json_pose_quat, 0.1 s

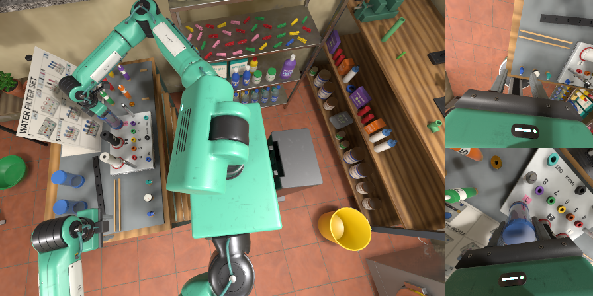R 564 -361 1031, 0 0 -100, -77 64 0, 57. L 465 118 1129, 0 0 -100, 11 -99 0, 50. Base. Camera 73 113 1836, -2 -31 -95, -99 10 -1
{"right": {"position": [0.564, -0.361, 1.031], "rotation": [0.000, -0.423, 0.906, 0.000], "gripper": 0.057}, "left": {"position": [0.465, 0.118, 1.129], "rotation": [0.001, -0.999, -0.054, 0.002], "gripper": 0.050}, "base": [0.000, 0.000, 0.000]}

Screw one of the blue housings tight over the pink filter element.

{"right": {"position": [0.563, -0.360, 1.031], "rotation": [0.000, -0.198, 0.980, 0.001], "gripper": 0.046}, "left": {"position": [0.465, 0.118, 1.130], "rotation": [0.000, -0.999, -0.054, 0.002]}}
